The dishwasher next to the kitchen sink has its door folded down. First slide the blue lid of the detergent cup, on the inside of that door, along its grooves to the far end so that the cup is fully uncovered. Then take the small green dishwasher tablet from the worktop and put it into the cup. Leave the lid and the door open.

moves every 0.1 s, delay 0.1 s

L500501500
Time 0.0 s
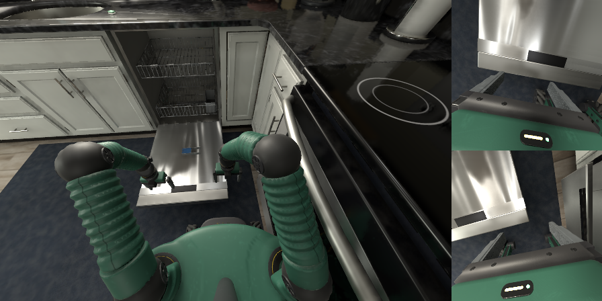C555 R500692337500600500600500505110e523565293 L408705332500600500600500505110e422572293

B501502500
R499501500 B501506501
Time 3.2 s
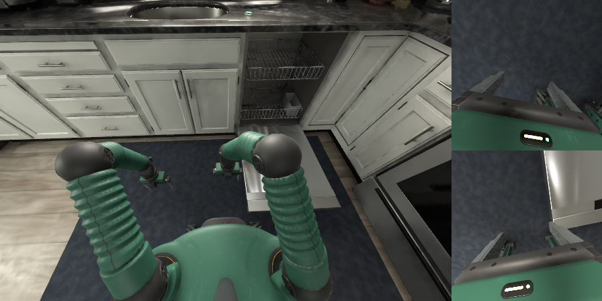C555 R501692337500600500600500505110e525565292 L409706332500600500600500505110e423572293

B504540501
B504535501
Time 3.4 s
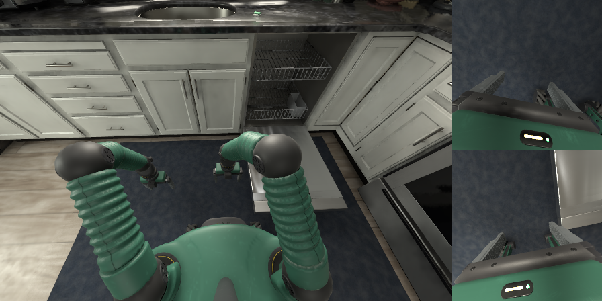C555 R501692337500600500600500505110e525565292 L409706331500600500600500505110e423572292

B503530501
B503525501
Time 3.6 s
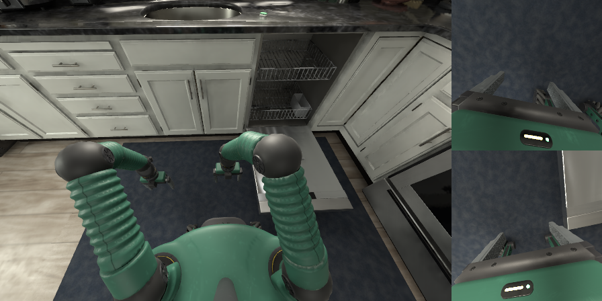C555 R501692337500600500600500505110e527565292 L409706332500600500600500505110e425572293

B502520501
B501514500
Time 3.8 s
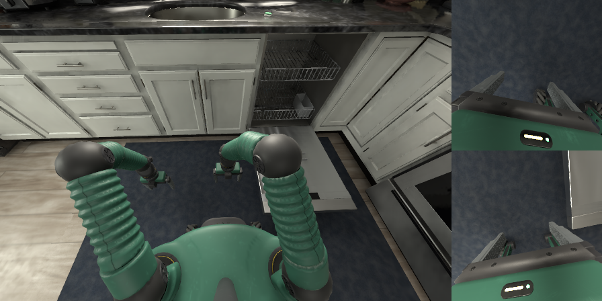C555 R501692337500600500600500505110e525565292 L409706331500600500600500505110e423572292

B501508500
hold
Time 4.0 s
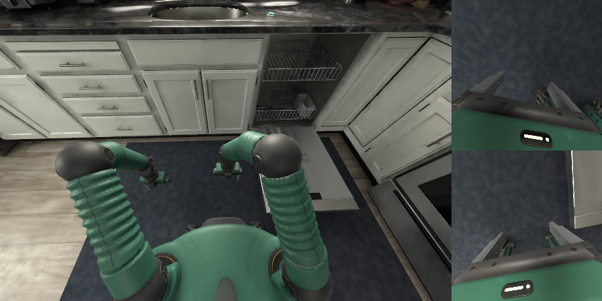C555 R501692337500600500600500505110e525565292 L409706332500600500600500505110e423572293

hold
hold
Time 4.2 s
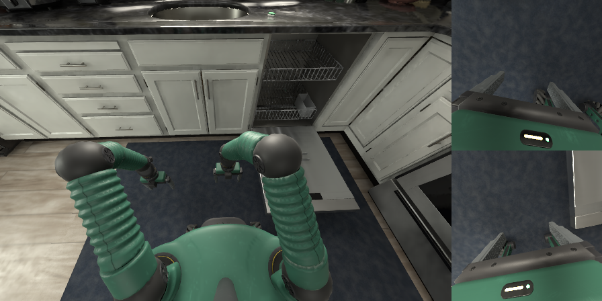C555 R501692337500600500600500505110e525565292 L409706331500600500600500505110e423572292

hold
R513503498500504500497 L495501488500498500500
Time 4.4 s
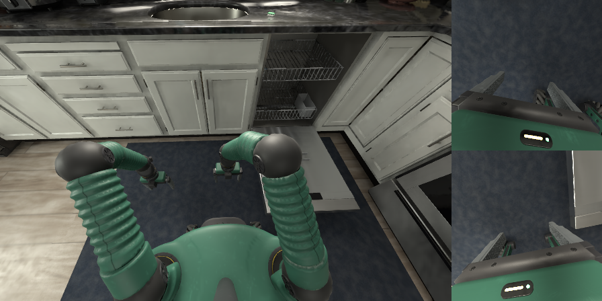C555 R501692337500600500600500505110e524565292 L409706331500600500600500505110e423572293

R529506495500508500500 L490500473500495500500
R546509493500513500494 L484500458500492500500
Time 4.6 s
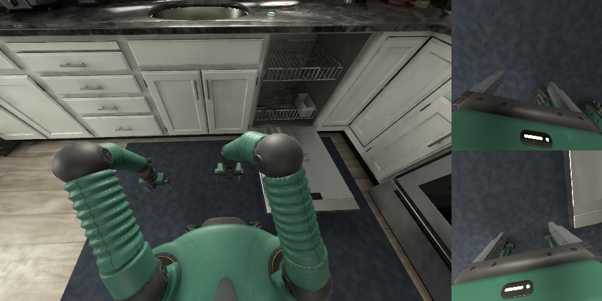C555 R506693336500600500600500499107e527564292 L407706326500600500600500508110e421570290

R558512491500517500489 L479501447500490500500
R565513490500519500500 L476501440500489500500
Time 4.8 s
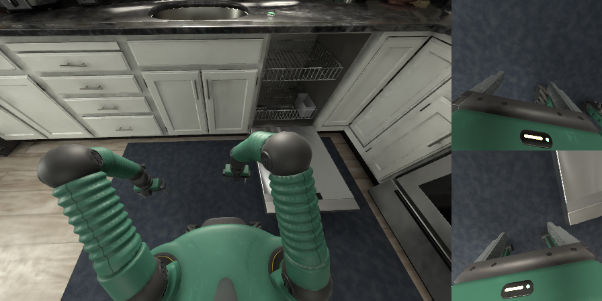C555 R518696334500600500599500487096e531563293 L402706315500600500599500515110e418568286

R567514488500520500495 L475500438500488500500
R567514486500520500500 L475500437500488500500
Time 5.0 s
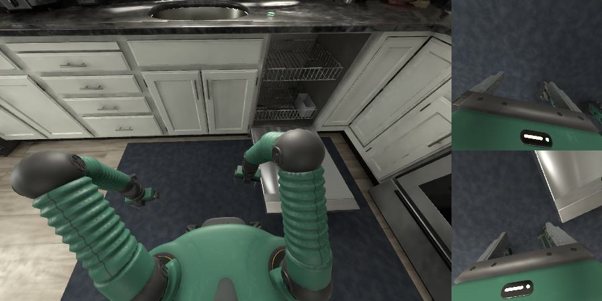C555 R529698333500600500597500476091e535563294 L398706305500600500598500522110e415566283

R566514483500520500496 L476501437500488500500
R565514478500520500500 L475501437500488500500
